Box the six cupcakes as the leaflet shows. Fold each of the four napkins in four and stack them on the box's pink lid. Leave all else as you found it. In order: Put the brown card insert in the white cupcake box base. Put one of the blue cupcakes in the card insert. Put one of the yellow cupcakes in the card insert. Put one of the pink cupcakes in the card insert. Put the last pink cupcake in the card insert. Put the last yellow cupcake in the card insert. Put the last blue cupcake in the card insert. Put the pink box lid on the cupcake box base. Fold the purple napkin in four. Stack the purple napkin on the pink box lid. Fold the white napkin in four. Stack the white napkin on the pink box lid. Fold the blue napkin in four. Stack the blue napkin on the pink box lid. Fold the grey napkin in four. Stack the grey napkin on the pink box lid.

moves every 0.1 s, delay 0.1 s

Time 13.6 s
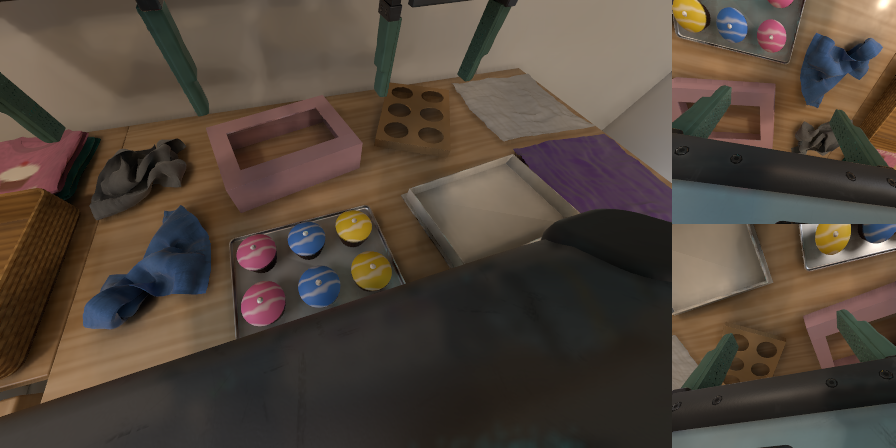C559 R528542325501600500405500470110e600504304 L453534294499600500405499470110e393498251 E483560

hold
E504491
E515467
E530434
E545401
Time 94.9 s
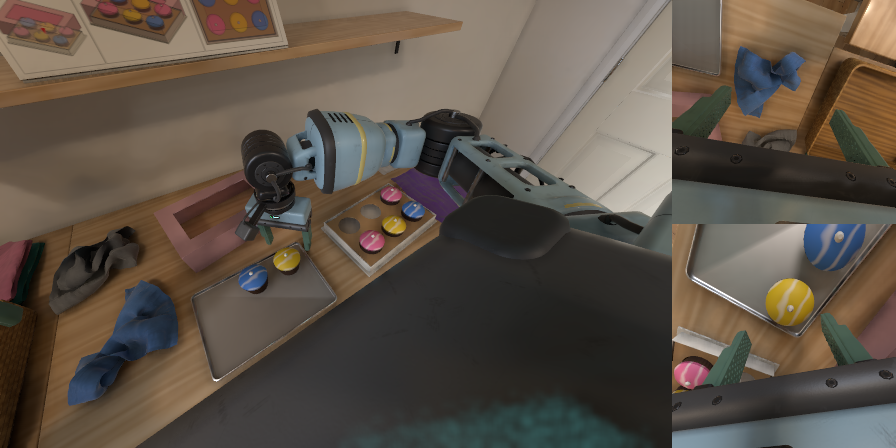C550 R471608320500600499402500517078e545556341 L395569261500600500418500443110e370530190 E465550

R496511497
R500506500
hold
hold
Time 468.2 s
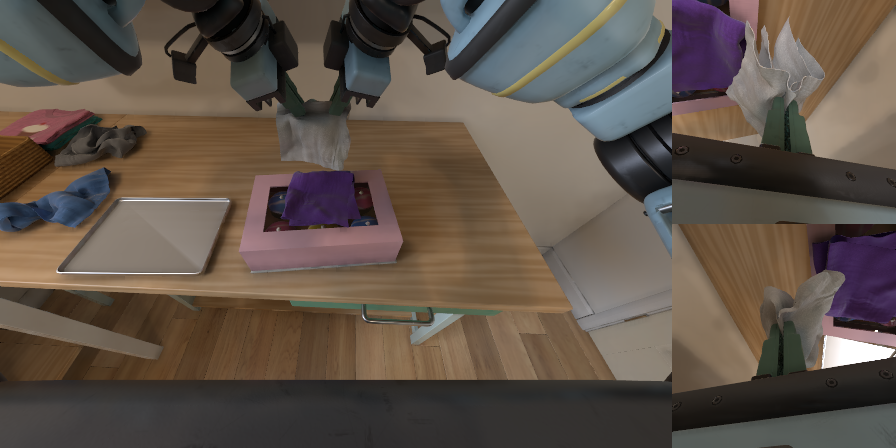C552 R499548347469585543505547412002e583531296 L484548346531583546495453588002e400519288 E500552

R505503509e502497499 L504503509502499501500
R506504512502500500500 L505504511502499500500
R506504512503500500500 L505505512502500500500
R505509508503500500500 L504508508503500501500
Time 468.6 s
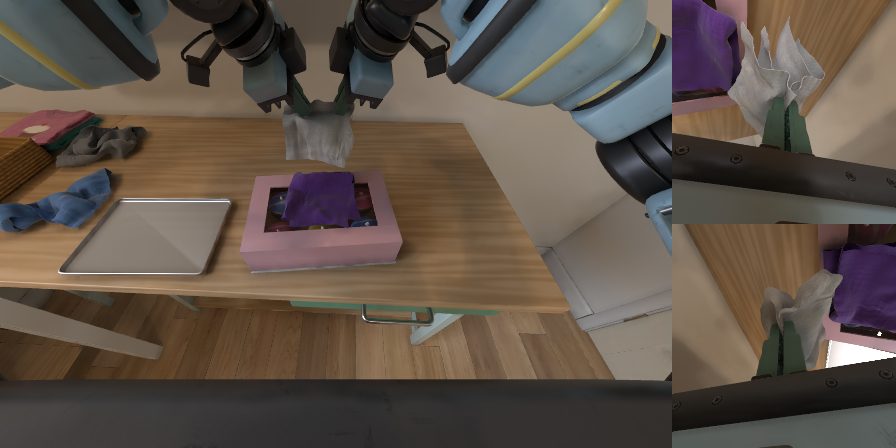C552 R501550351469584545506549413002e584532296 L486550351531582548495451587002e402521290 E500552

R503510503503501500500 L502510503504500500500
R502511497503501500500 L501511497503500500500
R501511492503500500500 L500511493503500500500
R501509490 L500510491
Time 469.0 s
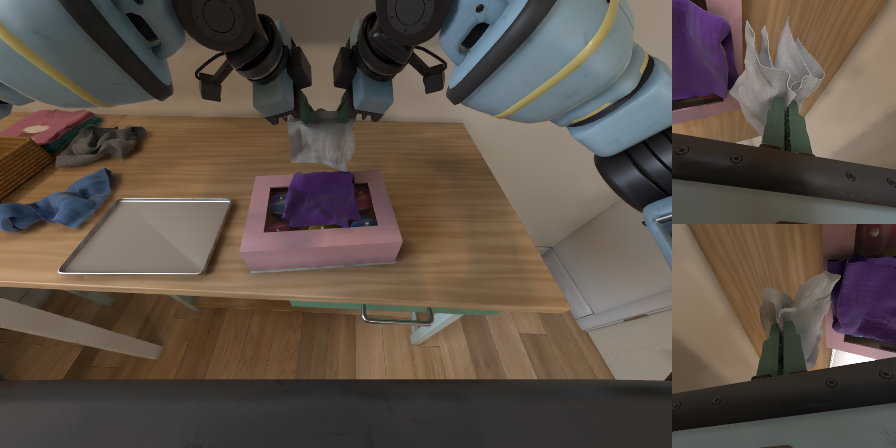C552 R502555351469581549505553415002e587535296 L487555350531580552495447584002e401523290 E500552

R501508489501500500500 L500509489501499501500
R501508488501500499500 L500507488501499501500
R501507487501500499500 L500507488501500500500
R501507487501500500500 L500507488501500500500
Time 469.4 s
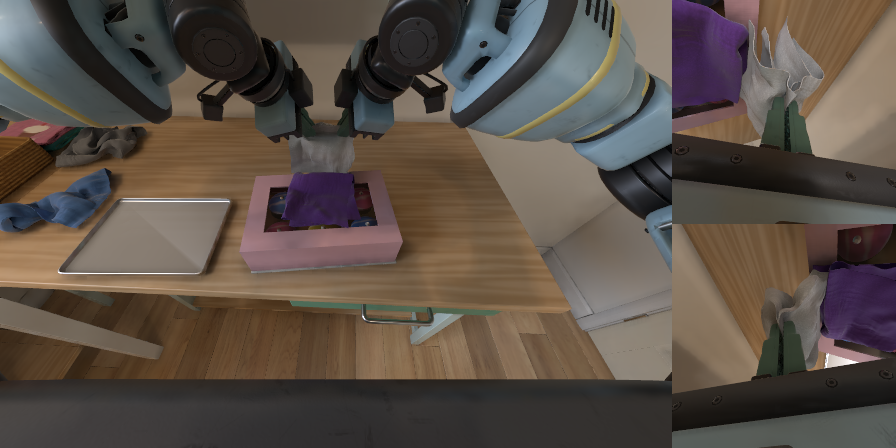C552 R502558345469581551505555416002e589537295 L487558345531579553495445584002e399524289 E500552

R501507488501500500500 L500508488501500500500
R501508488501500500500 L500508488502500500500
R501508488501500500500 L500507488
R501508488 L500507488
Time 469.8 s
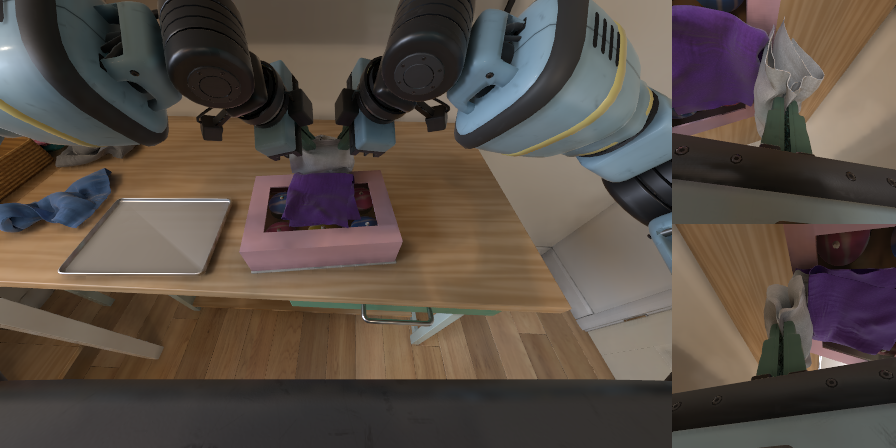C552 R503562340469580552505556417002e592540294 L488562339531577555495444582002e397526288 E500552

R501508489501500500500 L500508489501499501500
R501509489 L500509489e496499498
R500509489501500499500e504501499 L500509489501500500500
R500508488501500499500 L500508489
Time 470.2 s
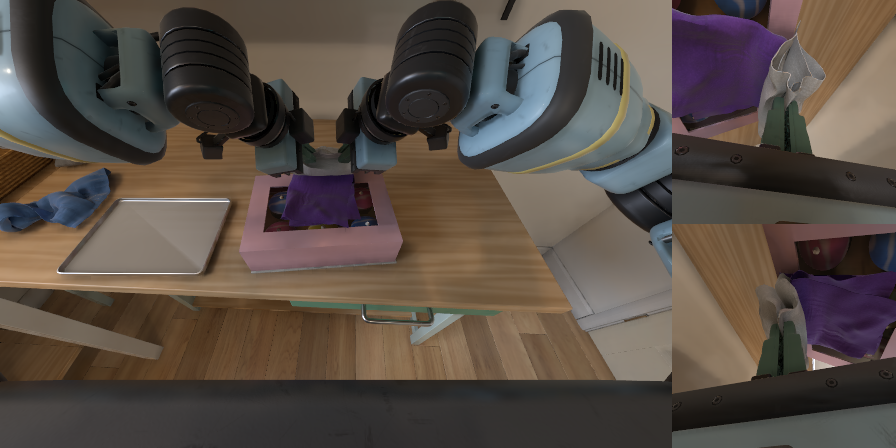C552 R503565335469579553505557418002e593541293 L488565334531577556495443582002e396526288 E500552

R500507488 L499508489501500500500
R501509489501500500500 L500509488
R501509489 L500509489501500501500
R501509489501500500500 L500509489
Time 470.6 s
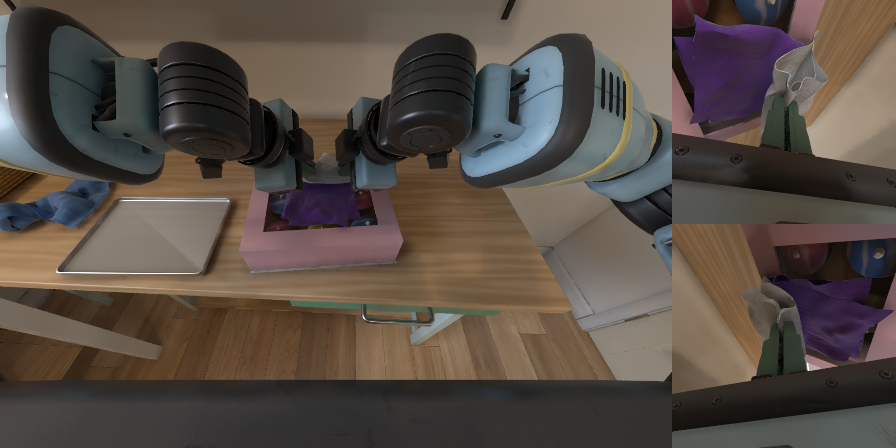C552 R503569330469578554505559419002e595542293 L488569329531576557495441581002e395527287 E500552

R501509489 L500510489501500500500
R501510489501500500500 L500510490502500500500
R501510490 L500509490
R501510490501500500500 L500510490501499500500
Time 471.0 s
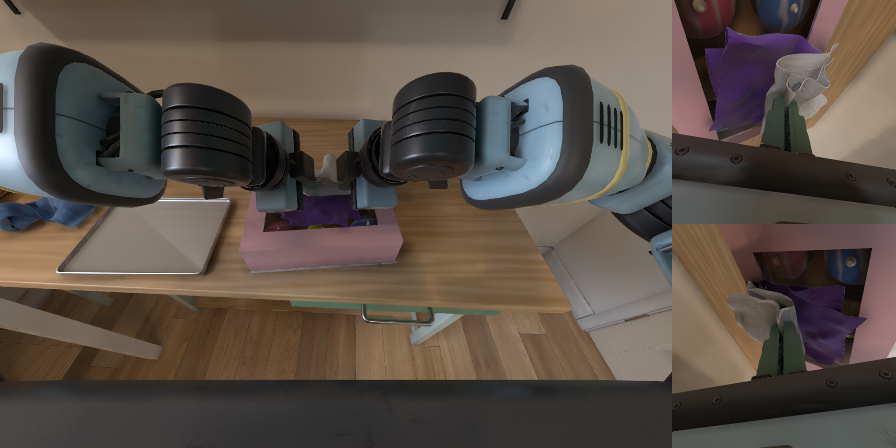C552 R503573325469577555505560420002e596545292 L488573324531575558495440580002e394530288 E500552

R500509489502500499500 L500510490502499500500
R500509490 L500509491
R500507492501500500500 L499507492
R501505495 L500505495
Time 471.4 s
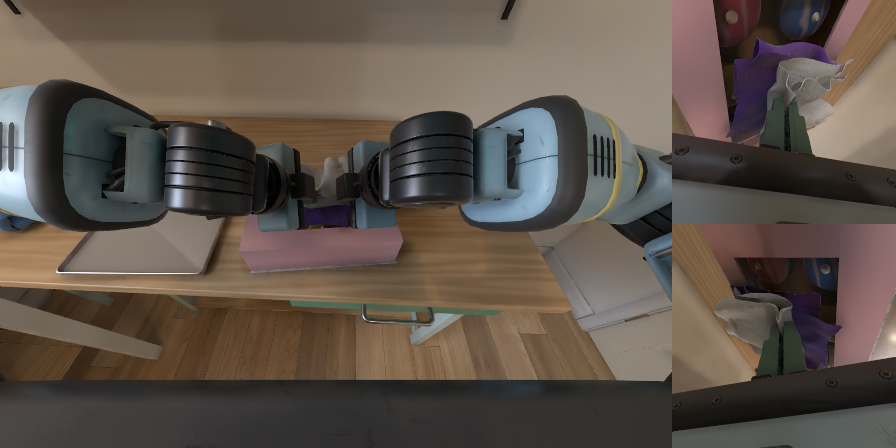C552 R503577321469576557506562421002e596547292 L488577320531574560495439579002e395532288 E500552

R501503497 L500503497501500500500
hold
hold
R500500500
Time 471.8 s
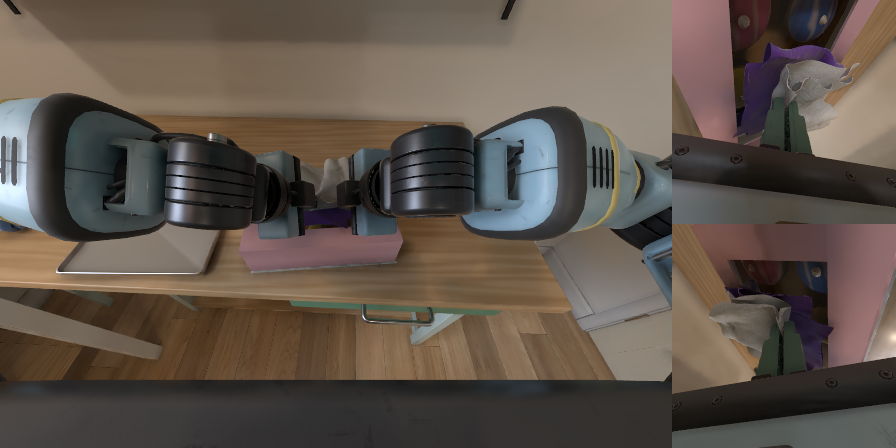C552 R503577320469576557505562421002e596548292 L488577319531574560495438578002e394532288 E500552

hold
R501500500500501500524 L500500500500500501524
R501499499 L500499499
R500497498 L500498498
R499496497 L500496497
R499496495 L500495496
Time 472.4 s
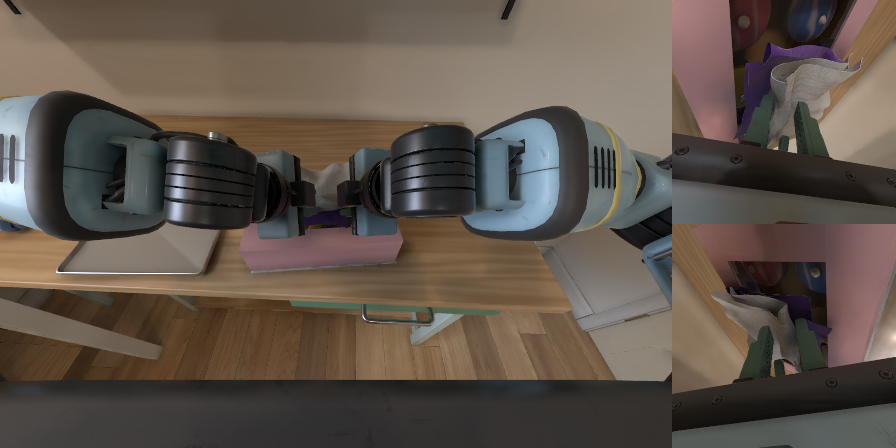C552 R503577320470576558505562421026e596547292 L488577319530574560495438578026e395532288 E500552

R500497494 L500496494
R500498493 L500498493
R500499493 L500499493
R500499493 L500499493
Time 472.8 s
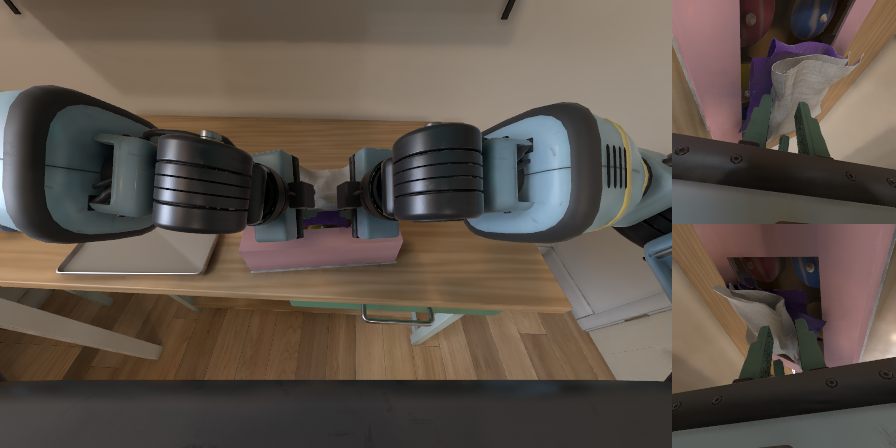C552 R503575317469576558505562421026e596547292 L488575316530574560495438578026e395531288 E500552

R500499493 L501499493e501495501
R500499493 L501498494
R500498493 L500497494
R500497494 L500497494
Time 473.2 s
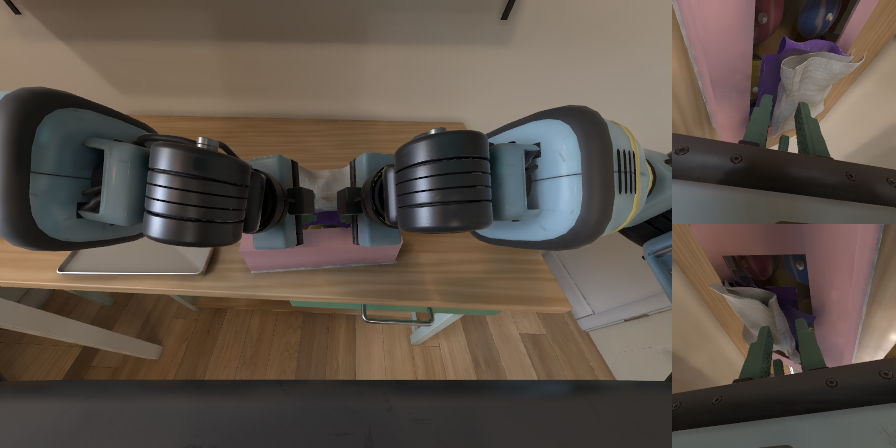C552 R503575314469576558505562421026e595546293 L488575313530574560495438578026e395529288 E500552

R499495495 L500496494
R499495495 L500495495
R500495495 L500495495
R501494495 L500495495
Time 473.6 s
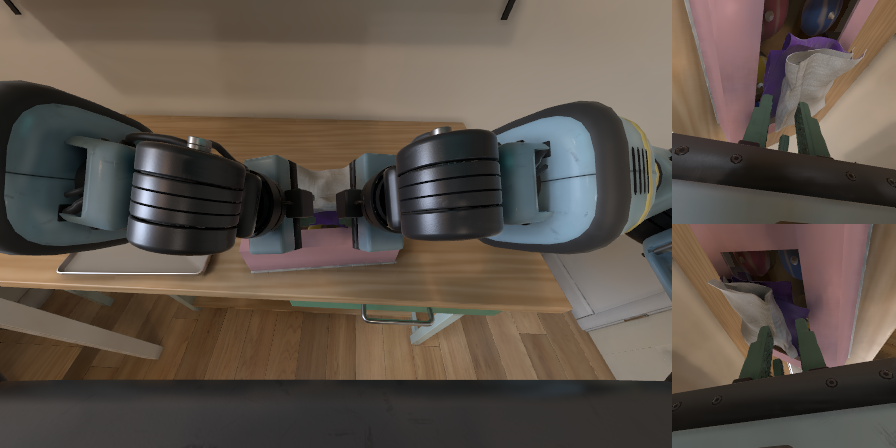C552 R503573312469576558505562421026e595545293 L488573311530574560495438578026e395528288 E500552

R500494495 L500494495
R500495496 L500494496
R500496497 L501496497
R500498498 L501498497
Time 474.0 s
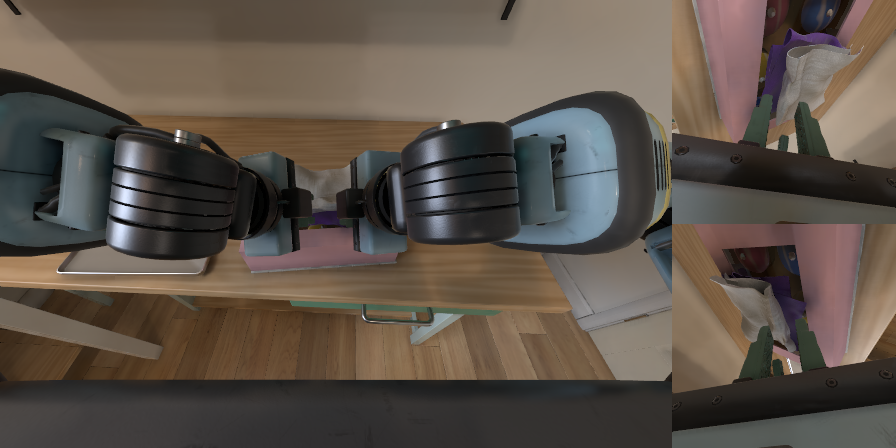C552 R503571310469576558505562421026e594544293 L488571309530574560495438578026e396527288 E500552

R500499499 L500499498
hold
hold
hold
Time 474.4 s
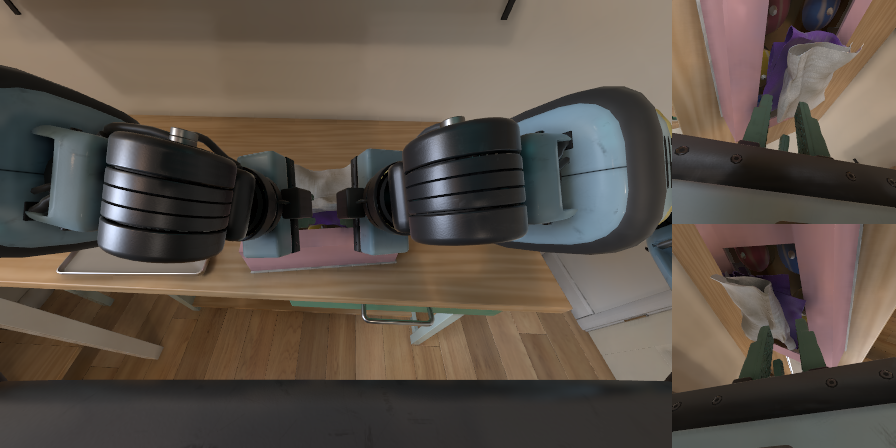C552 R503570309469576558505562421026e594543293 L488570308530574560495438578026e396526288 E500552

R501499501499500499514 L499499501498500500514
R502497502497500499500 L497497503497500500500
R504494504494501499500 L495494505494500501500
R506492506491501499500e503491498 L493493506491500502500
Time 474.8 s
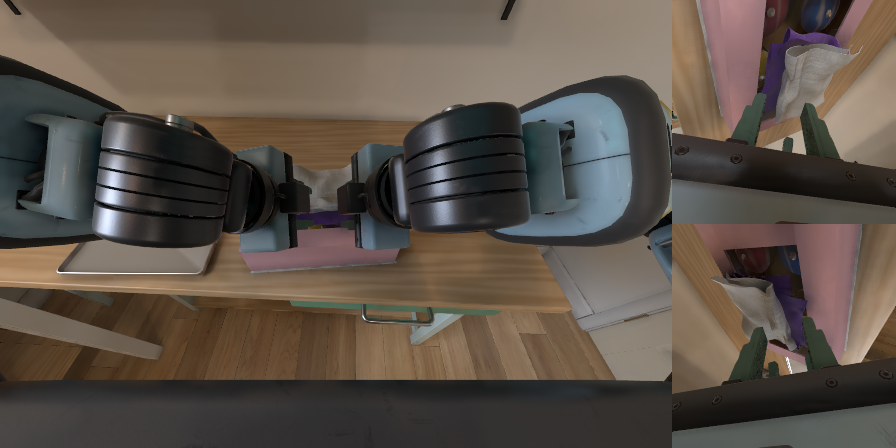C552 R504569310471579554505558418040e595542293 L487569310530577556496442581040e394526287 E500552

R508490508489502498500e505488498 L491491508489499502500
R509489509487502498500 L490490509488499502500
R509488509487502498500 L491489510487500502500
R508489509487502497500 L491489510487500502500
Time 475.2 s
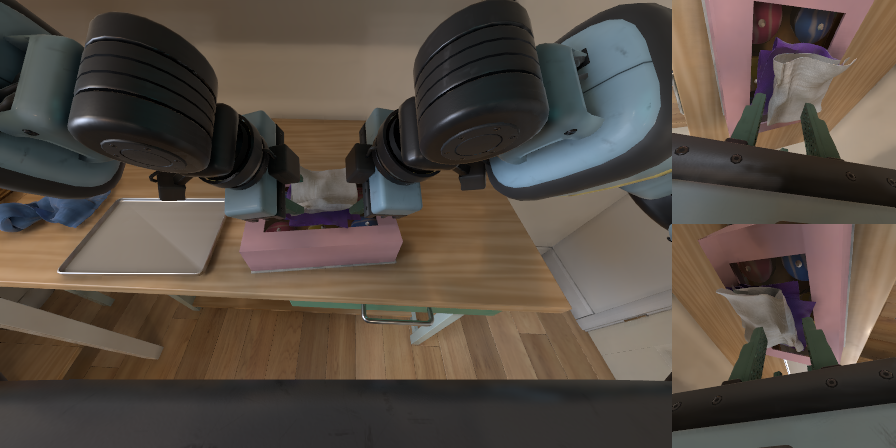C552 R508564314475588539504541409040e596538292 L483565314526587542496457590040e392524285 E500552

R506489511487501496500 L491488510487500503500
R505489513488501496500 L491489511487499504500e506491501
R504489514489501496500 L491489512487499505500
R503489513489501496500 L492489512487499505500
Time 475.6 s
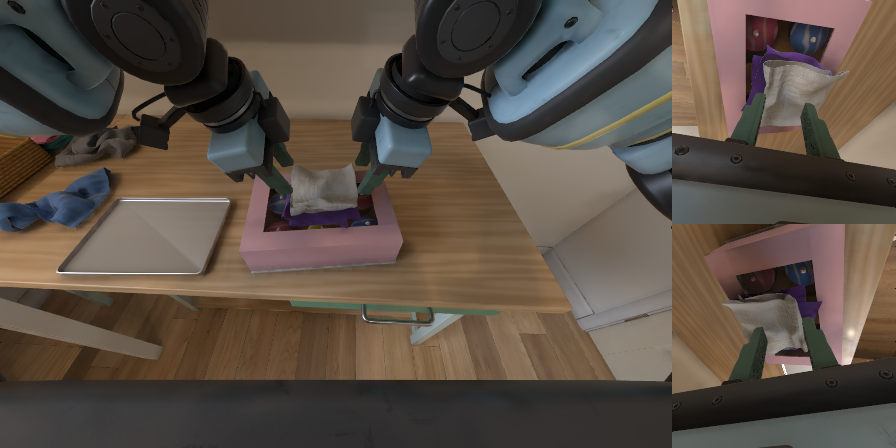C552 R510559319481596522504523403040e592534294 L479559318520595524497476597040e395520285 E500552

R503489513490501496500 L494490511489499504500
R502492511491501496500e489486502 L495492510491500504500
R501495508494500497500e494485500 L496494507493500503500
R501496505497500499500e498488499 L497496504496500502500e505498502
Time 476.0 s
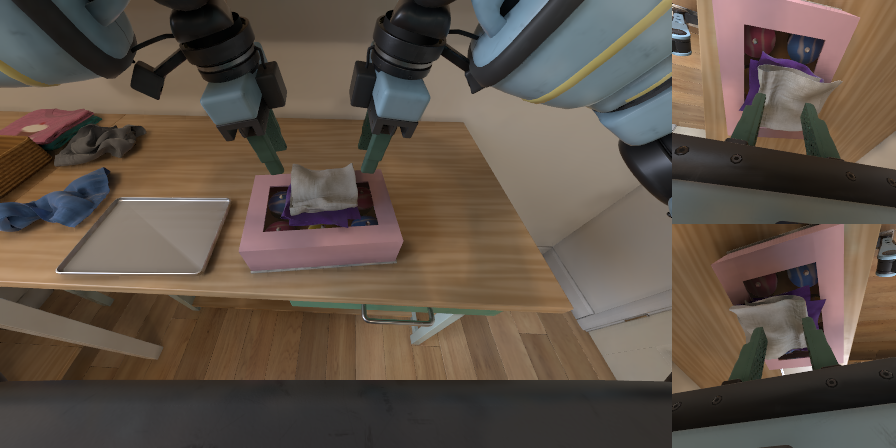C552 R511556324486599509504510401040e587529295 L477556323515598510497490599040e400518288 E500552

Le502500501
hold
hold
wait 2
B500503500
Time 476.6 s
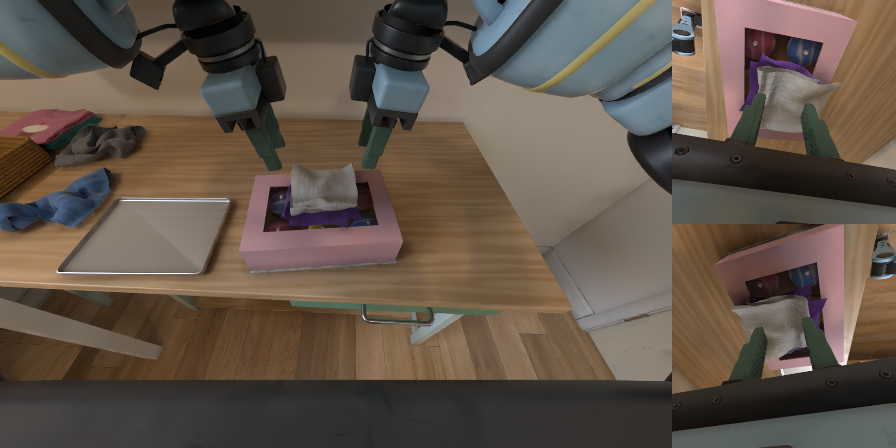C552 R511555324486599508504509400040e587527294 L476555323514599509497491600040e400518288 E500552

B500506500
B500509500
B500512500
B500516500
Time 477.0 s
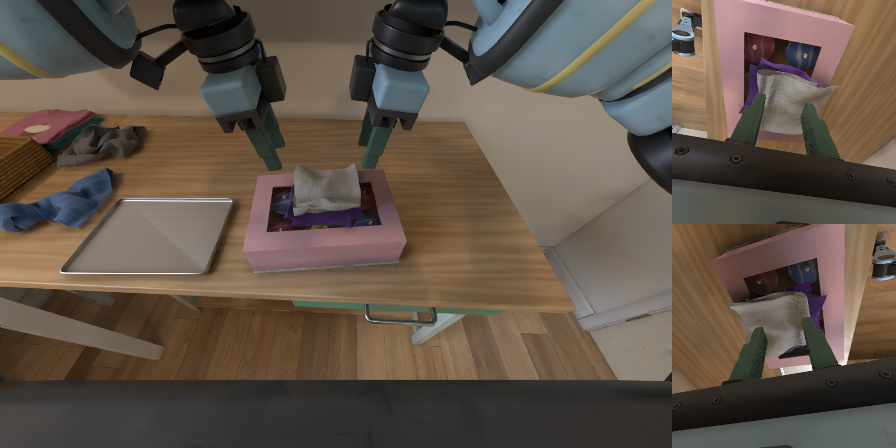C552 R511555324486599508504509400040e586528294 L476555323514599509497491600040e399518288 E500552

B500519500
B500521500
B500523500
B500526500
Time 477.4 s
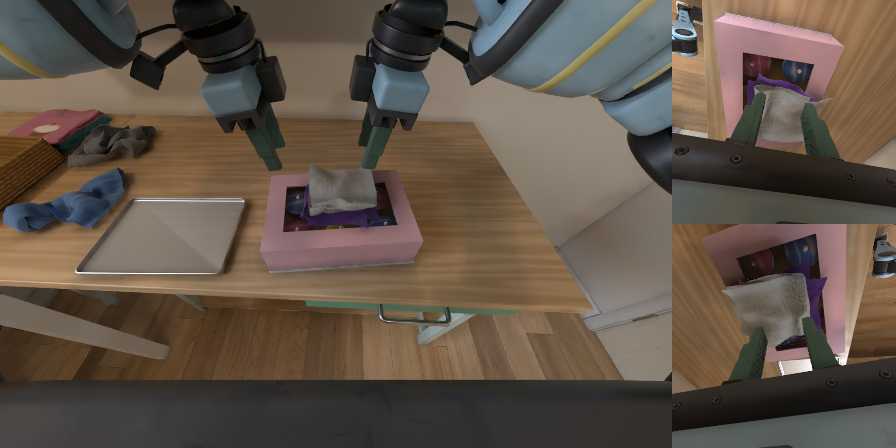C552 R511555324486599508504509400040e586528294 L476555323514599509497491600040e399518288 E500552

B500528500
B500530500
B500532500
B500534500
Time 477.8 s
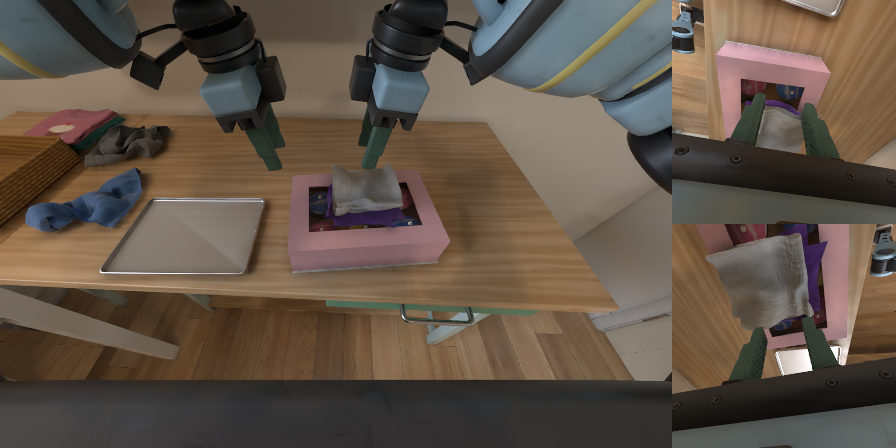C552 R511555324486599508504509400040e585528294 L476555323514599509497491600040e398518288 E500552

B500535500
B500537500
B500538501
B500538501
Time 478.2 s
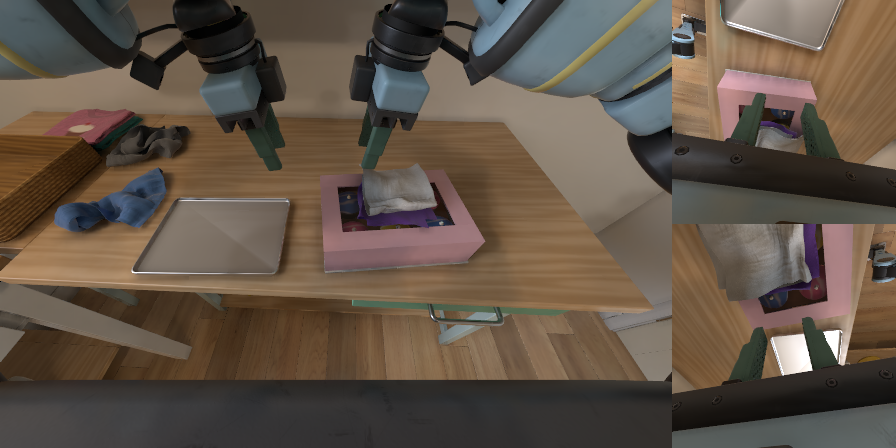C552 R511555324486599508504509400040e585528295 L476555323514599509497491600040e398518288 E500552

B500538500
B500539500
B500539500
B500539500
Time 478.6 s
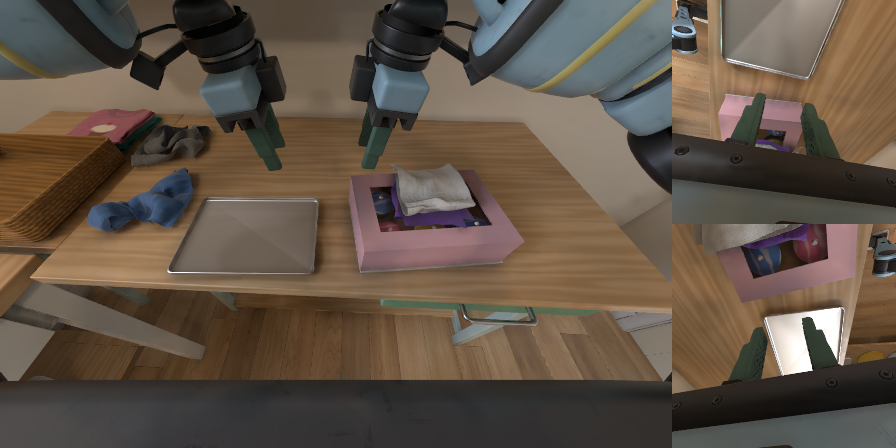C552 R511555324486599508504509400040e585528294 L476555323514599509497491600040e398518288 E500552

B500538500
B500537500
B500536500
B500535500
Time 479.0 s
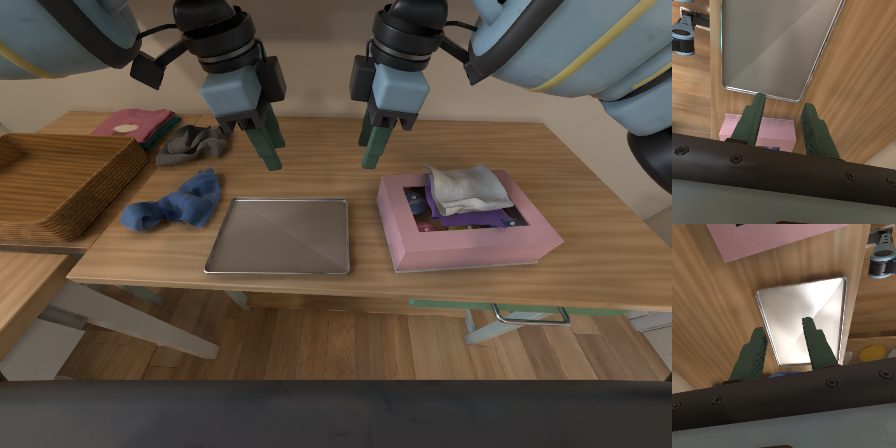C552 R512555324486599508504509400040e585528294 L476555323514599509497491600040e398518288 E500552

B500533500
B500532500
B500530500
B500527500
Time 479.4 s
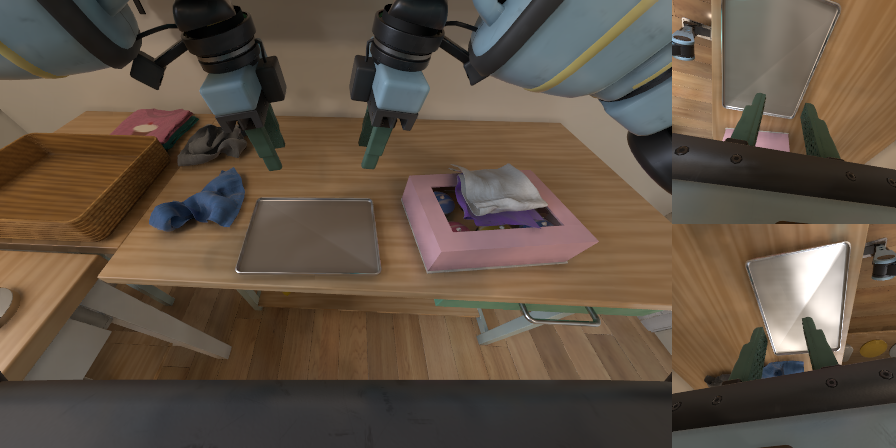C552 R511555324486599508504509400040e585528294 L476555323514599509497491600040e398518288 E500552

B500525500
B500523500
B500520500
B500517500
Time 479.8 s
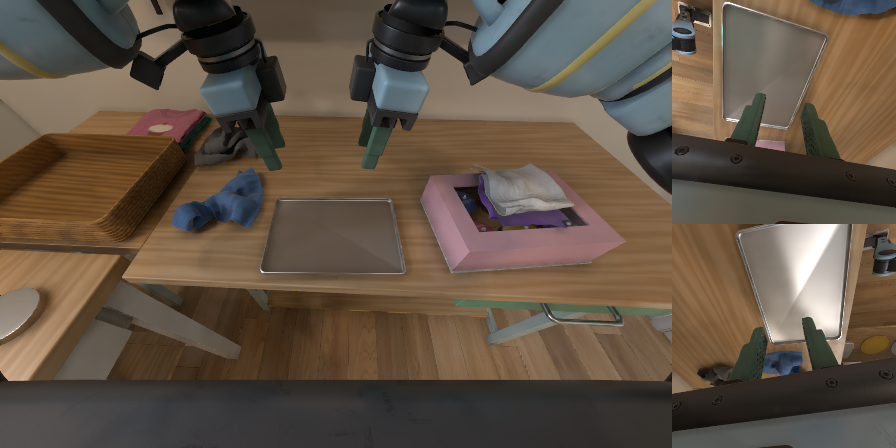C552 R512555324486599508504509400040e586528294 L476555323514599509497491600040e399518288 E500552

B500514500
B500511500
B500508500
B500505500
